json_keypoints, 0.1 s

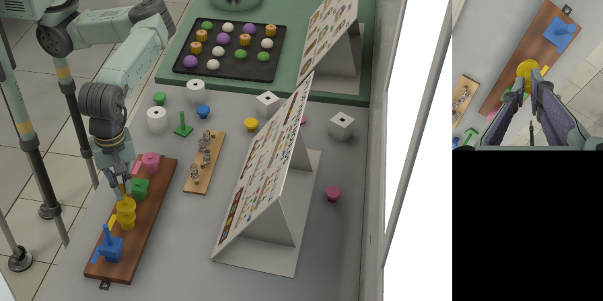R 561 -473 154, 1 -1 -100, -83 -55 -1, 9. Base. Camera 992 -1255 1081, -17 70 -69, 98 21 -2
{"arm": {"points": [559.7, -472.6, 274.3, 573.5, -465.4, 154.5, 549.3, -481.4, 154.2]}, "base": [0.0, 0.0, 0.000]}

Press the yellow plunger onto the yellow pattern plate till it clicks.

{"arm": {"points": [556.1, -472.1, 267.3, 564.4, -467.7, 147.3, 547.5, -478.5, 147.4]}}
